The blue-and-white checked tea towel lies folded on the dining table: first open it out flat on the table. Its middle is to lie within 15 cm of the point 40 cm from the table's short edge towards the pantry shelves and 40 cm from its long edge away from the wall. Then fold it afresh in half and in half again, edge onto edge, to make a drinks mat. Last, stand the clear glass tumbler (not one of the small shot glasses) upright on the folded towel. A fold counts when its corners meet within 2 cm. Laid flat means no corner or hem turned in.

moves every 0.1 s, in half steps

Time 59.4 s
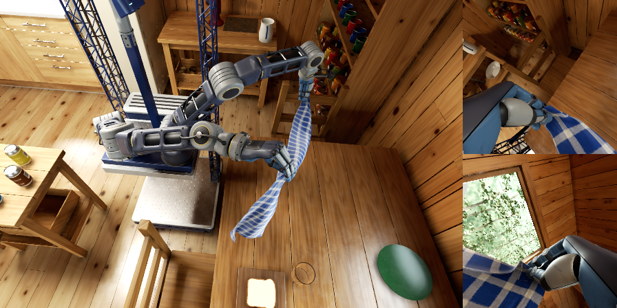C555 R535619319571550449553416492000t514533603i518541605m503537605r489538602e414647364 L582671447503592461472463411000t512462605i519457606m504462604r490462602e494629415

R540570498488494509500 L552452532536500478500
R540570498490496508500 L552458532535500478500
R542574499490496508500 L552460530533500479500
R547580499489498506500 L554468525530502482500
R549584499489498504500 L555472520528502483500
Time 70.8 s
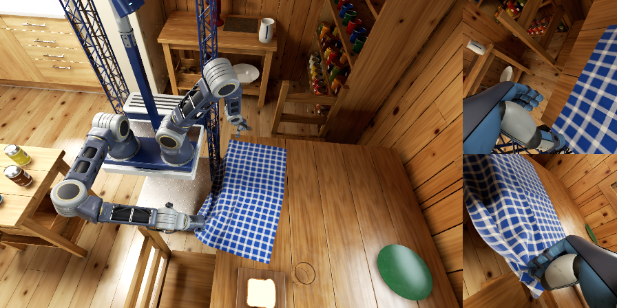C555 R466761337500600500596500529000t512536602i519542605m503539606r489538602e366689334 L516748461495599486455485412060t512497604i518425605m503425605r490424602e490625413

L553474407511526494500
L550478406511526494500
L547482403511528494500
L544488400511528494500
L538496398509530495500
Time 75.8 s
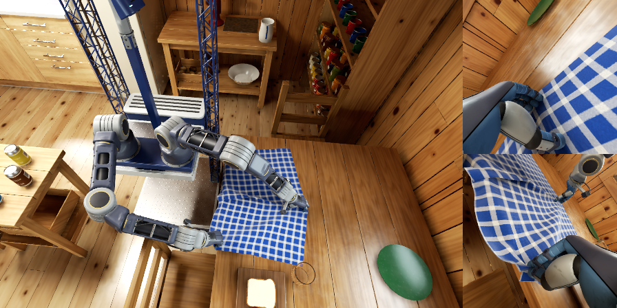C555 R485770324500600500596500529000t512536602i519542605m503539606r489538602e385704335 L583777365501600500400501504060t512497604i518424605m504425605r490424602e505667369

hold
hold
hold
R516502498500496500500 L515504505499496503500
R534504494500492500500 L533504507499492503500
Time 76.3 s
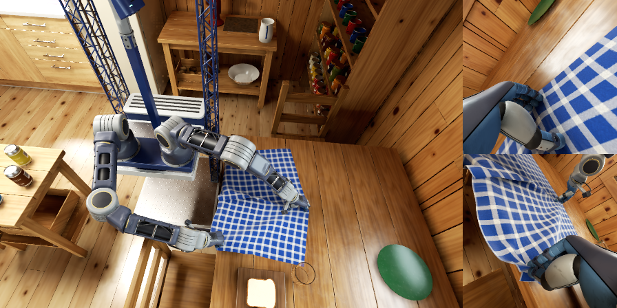C555 R487771323500600501595500531000t512536602i519542605m503539606r489538602e387704335 L585777365501600500400501502060t512497604i518424605m504424605r490424602e506668370

R542504493498490501500 L542504510499490503500
R544504492498490501500 L544504509500490500500m499494500
R546506491500490500500 L547504510500488500500
R546504491499490498500 L546504508499488503500
R542504493497490499500 L541502508499490503500
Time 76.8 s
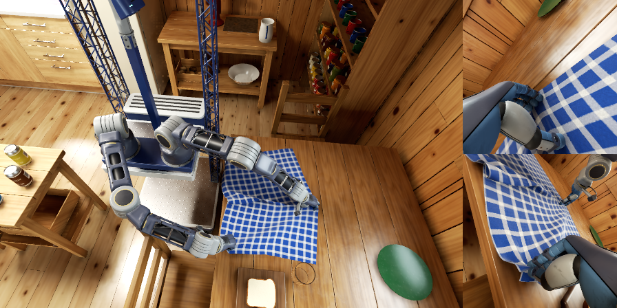C555 R499773320500600500592500540000t512536602i519542605m503539606r489538602e403710341 L598777366501600500400501492061t512497604i518425605m503424605r490424602e511675374

R534504494498492501500 L534498506501492502500
R518502497 L519476506
L505448507
L493420515498502501500m500502500
L482412530498506501500m501505500
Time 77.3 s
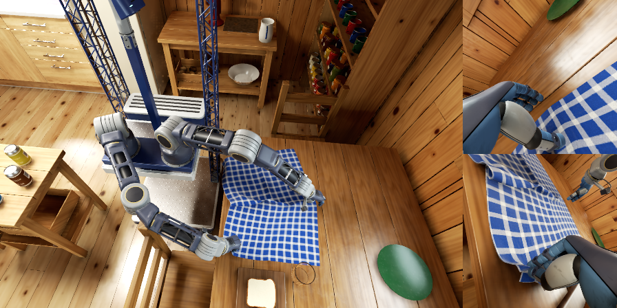C555 R503773320500600500591500542000t512536602i519542605m503539606r489538602e411711345 L600765369500600500400500491062t512497604i518425605m503420605r490424602e512670378

L464432558500516500500
L450460578500522500500
L445476591500524500500
R499498503 L443480592500526500500m500501500
L441484593500526500500
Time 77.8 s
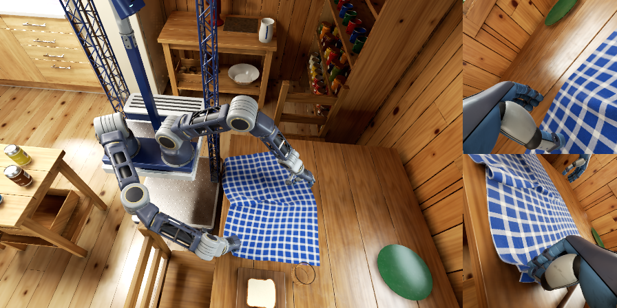C555 R503773320500600500591500542000t512536602i519542605m503539606r489538602e411711345 L587756391501600500401500512060t512497604i518425605m504424605r490424602e509649398

L442488595498526501500
L443494594498526501500
L444500596500526500500e485482619
L445510593501528502500e482494622
L448516594501528502500e480506623
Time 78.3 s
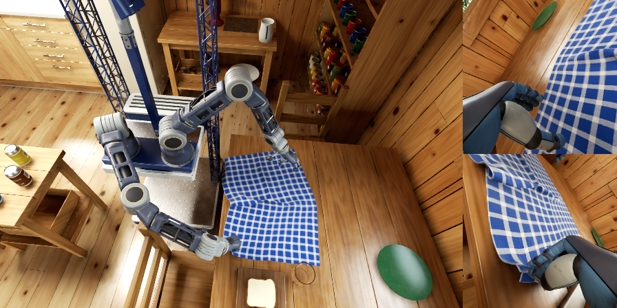C555 R503773320500600500591500542000t512536602i519542605m503539606r489538602e411711345 L572757416500600501407500536060t512497604i518425605m504424605r490424602e506642430

L448522594498528501500e482512605
L450524587498528501500e487512569
R498498501 L460520569500524500500e496510534
L471516547500516500500e502508510
L484508525e504504499
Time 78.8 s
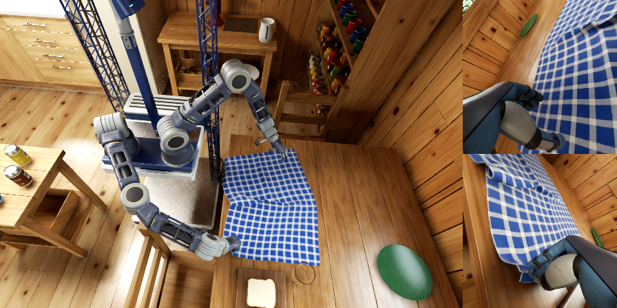C555 R503774320500600500591500542000t512536602i519542605m503539606r489538602e411711345 L562762434500600500416500554060t512497604i518425605m504424605r490424602e503644446

hold
L499498503
hold
L497500503
L484516508500498500500e507506495
L468534512500494500500e516512485
L460544513500492500500e524520474
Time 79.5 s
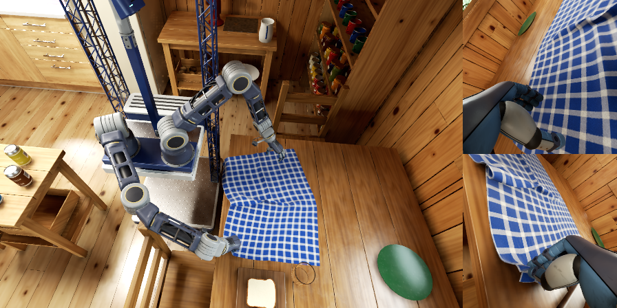C555 R503773320500600500591500542000t512536602i519542605m503539606r489538602e411711345 L559766435500600500415500552060t512497604i518425605m504424605r490424602e505646444

L460546513500490500500e530526467
L472538511e528526472
L486528508e521522481
Ri495473483 L493524505
L501522502
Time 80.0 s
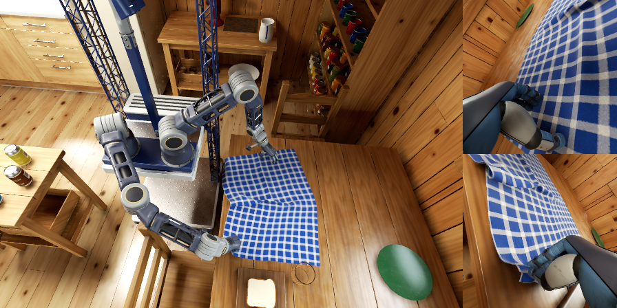C555 R503774320500600500591500542000t512536602i519542605m503539606r489538602e411712345 L553776437500600500413500549060t512497604i518425605m504424605r490424602e511652438

L518512513500506500500e514520497
L534504523500512500500e514520497
L544502531501514502500e513524506
L547502534501516502500m499498501e511528513
L549502533500516500500
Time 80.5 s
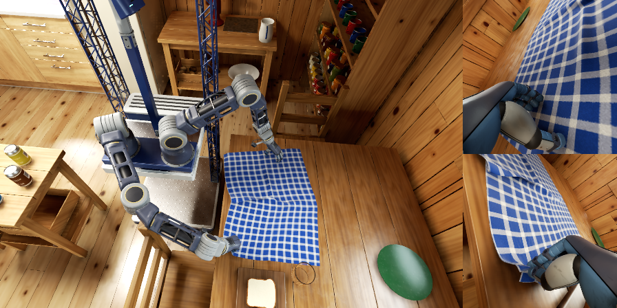C555 R503774320500600500591500542000t512536602i519542605m503539606r489538602e411711345 L562777443500600500418500557059t513497604i518425605m504426605r490424602e514658439

L551504532500516500500
L551502534501518502500m499497501
R500498504 L549502533501518502500
R504498509 L545504530501512502500
R507498512 L544504531501508502500
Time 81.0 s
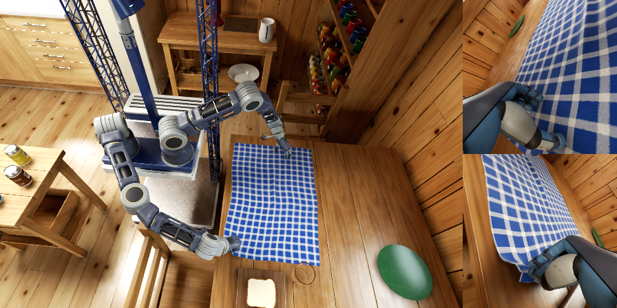C555 R503774320500600500591500542000t512536602i519542605m503539606r489538602e411711345 L575777450500600499428501569060t513497604i518425605m504424605r490424602e518667441

R510498520 L543504529500508500500
R510500522 L543504529502508499500
R510500522 L540504526503506501500m498499500
R510500520 L534504521501506502500
R507498512 L519504516m498499501
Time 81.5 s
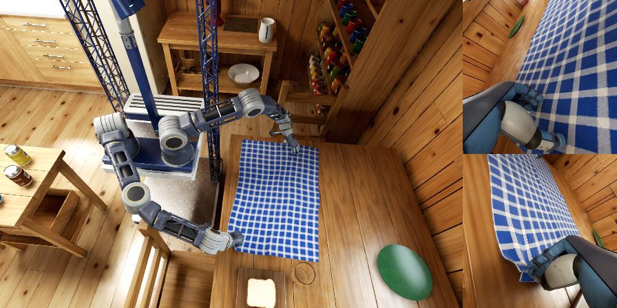C555 R506774325500600499591500542000t512536602i519542605m503539606r489538602e412711345 L587777456500600499433501574061t513497604i518425605m503424605r490424602e521678443

L505502509
hold
Lm499500501
R496498501
R493502498 L500496504
R489504498 L500490504
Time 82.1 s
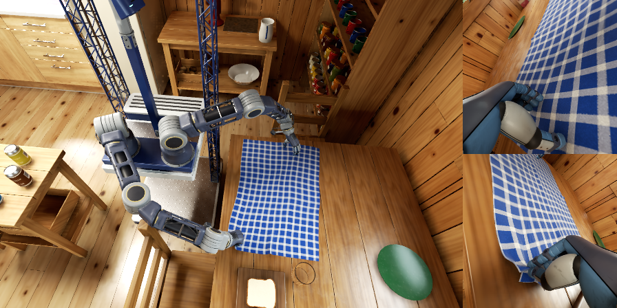C555 R506774326500600500591500542000t512536602i519542605m503539606r489538602e412711345 L587777457500600499433501574061t513497604i518425605m503423606r490424602e521679443

R487506499 L499484503m500501500
R489506498 L499482503m501501499
L499488503
R496500501
hold
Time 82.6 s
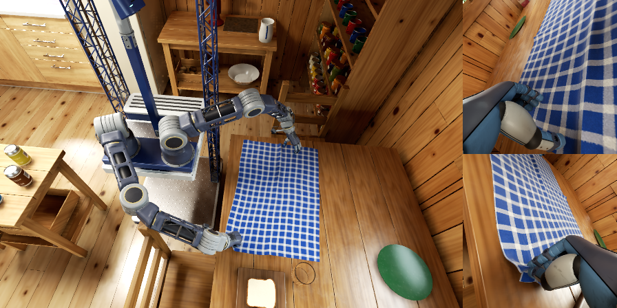C555 R504776325500600500591500542000t512536602i519542605m503539606r489538602e410712344 L587774457500600500433500574060t513497604i518425605m503424605r490424602e521677443

hold
Rt506532479i495473484 L494476502500492500500t500493500i500505500m500505500r500504500
Rt504522488i497484491m501496495r499507501 L489454504500484500500
Rt501497500i499506500m500516502r499518502 L479440506500474500500i500505500m500505500r500504500
Rt500477503i500523500m500527501r500526500 L471442507500464500500t500499500i500501500m500502500r500506500e470418488
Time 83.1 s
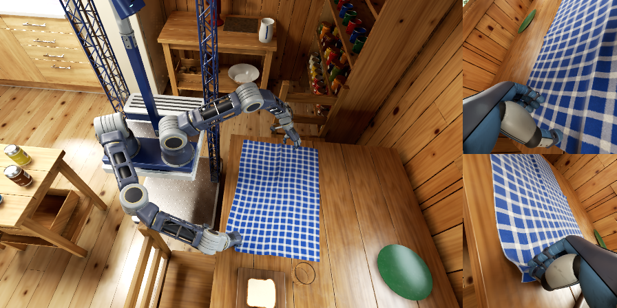C555 R504776325500600500591500542000t511536602i518546606m502548607r488549604e410712344 L584765458500600500423500563049t513491604i518430605m503429605r490428602e518667441

Rt501472503i499522500m500525500r501522499e498508501 L468456506500456500500t500491500i500505500m500503500
Rt501476502i499521499m502516498 L467474508500454500500t500498500i500503500m500503500r500503500
Rt500490500i499509499m501506498r501506499 L466484506500454500500t500490500i500506500m500503500
R498492501t500498500m501501499 L466486506500456500500t500502500i500499500m500501500
R496478500500504500500t500501500i500499500 L472490504500466500500t500503500i500499500
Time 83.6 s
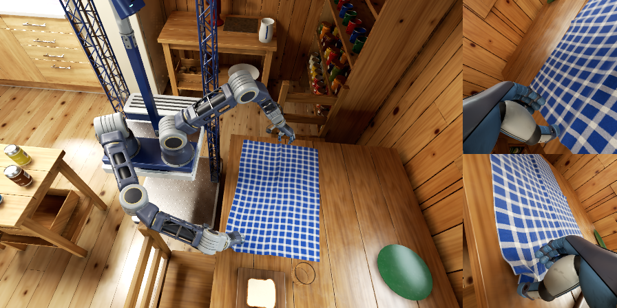C555 R504775325500600500591500542045t512510605i517568605m503568605r490567602e410712344 L576759459500600500404500527040t513485604i518434605m503432605r490432602e511651437

R496460500500508500500i500499500r500501500 L481492505500476500500
R501450502500512500500 L491496504
R507450506499518498500
R512462510499528498500 L498498501500500500500
R518474513502538499500
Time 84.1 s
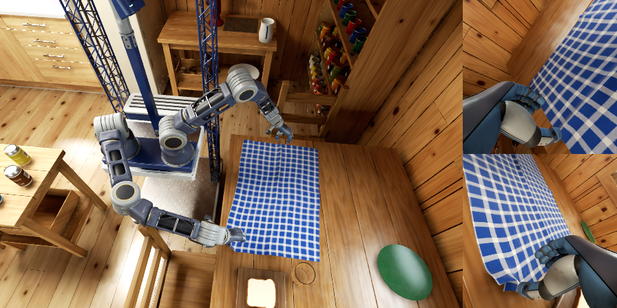C555 R506764326500600500597500524044t513511605i517567605m503568605r490568602e406703341 L574758459500600500402500519044t513489604i518433605m503432605r490432602e509649436

R526482518502544499500 L499498503
R530484518500546500500e517448511
R531486520500544500500
R529488519500542500500
R523490517500532500500
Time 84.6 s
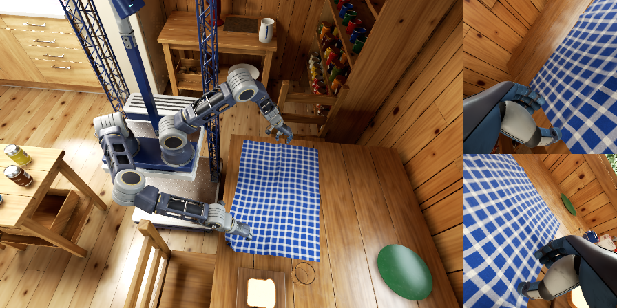C555 R514761330500600500599500485044t513511605i517567605m503568605r490568602e412688345 L574758459500600500402500519044t513489604i518433605m503432605r490432602e509648436

R515492511500522500500
R507496506500512500500
hold
hold
hold
L501500487
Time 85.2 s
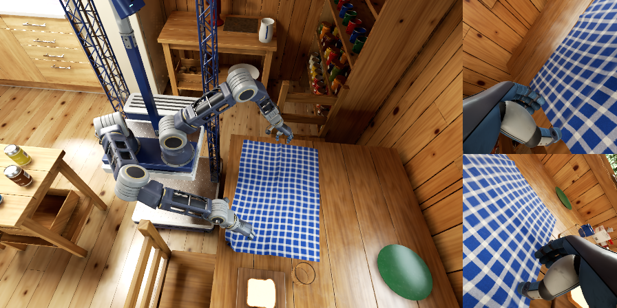C555 R516761331500600500597500478044t513511605i517567605m503568605r490568602e415684347 L574758459500600500402500519044t513489604i518433605m503432605r490432602e509648436

L505500468500502500500
L510502441500504500500
L512502419500504500500
L516504402500506500500
L518504399500506500500
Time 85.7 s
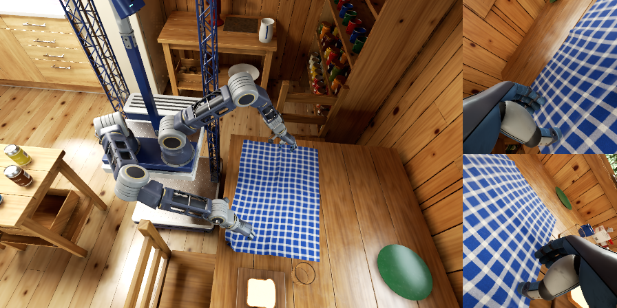C555 R515761331500600500597500478044t513511605i517567605m503568605r490568602e415684347 L577759441500600500403500522044t513489604i518433605m503432605r490432602e510647427

L518504399500506500500
L517504397500506500500
L517504397500506500500
L517504397497506499500
L517502397497506499500
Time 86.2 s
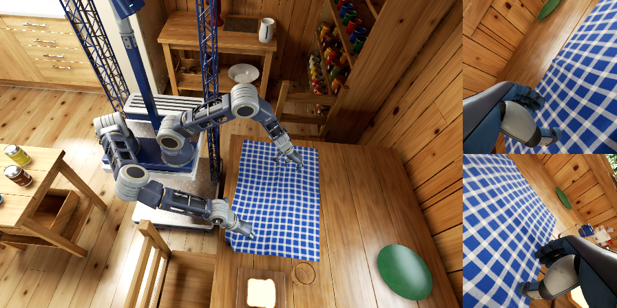C555 R515761331500600500597500478044t513511605i517567605m503568605r490568602e415684347 L582761413500600500404500528044t513489604i518433605m503432605r490432602e511649413

L518502399500506500500
L518502399500506500500
L517504397500506500500
L518504399500506500500
L518502399499506498500
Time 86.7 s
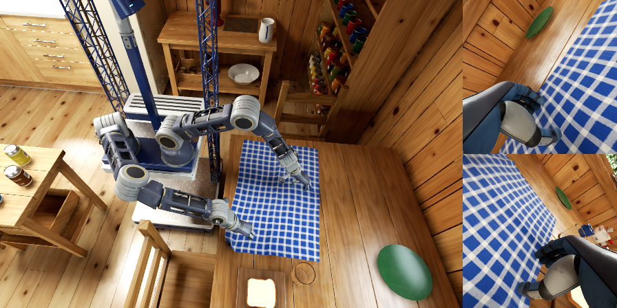C555 R515761331500600500597500478044t513511605i517567605m503568605r490568602e415684347 L586763385500600500406500533044t513489604i518433605m503432605r490432602e512653401

L518502399499506498500
L517504397500506500500
L518502399500506500500
L518502399500506500500
L517504397499506498500e521550494
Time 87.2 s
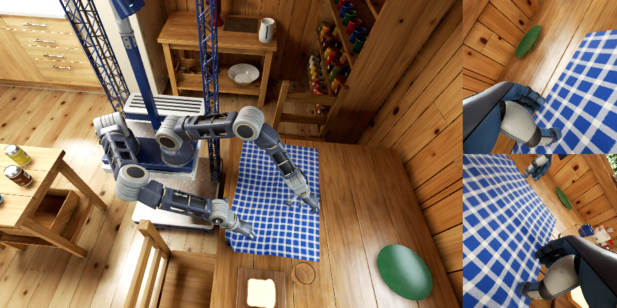C555 R515761331500600500597500478044t513511605i517567605m503568605r490568602e415684347 L591764357500600501408500538044t513489604i518433605m503432605r490432602e516661397

L516506402499506498500e520558486
L515522415498506501500e515564473
L510540434498504501500e512566463
L506544466e509554473
L500538489
